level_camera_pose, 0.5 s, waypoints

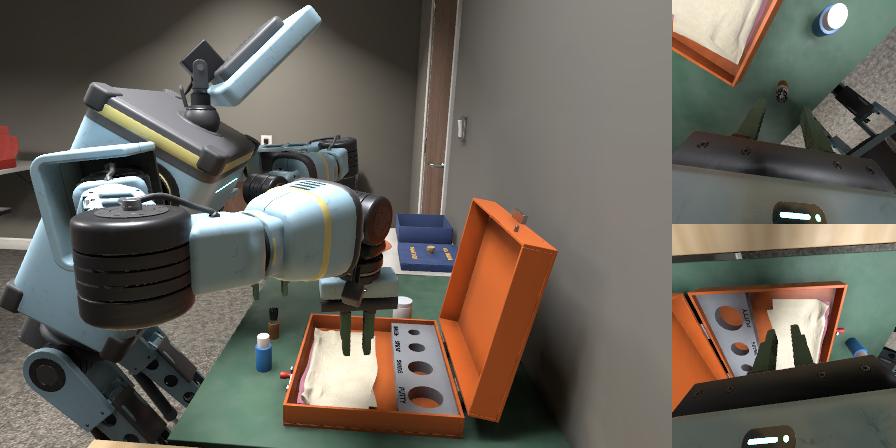R 38 353 613, 1 100 7, -100 2 -10, 20. L -129 370 853, 1 100 0, -95 1 -31, 48. Base. Camera 476, 0 25 97, 100 -2 0
R509588403501600507400502490020 L468593463501600500405501469048 B500500500

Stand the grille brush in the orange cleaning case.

L469609463501600500405501470048
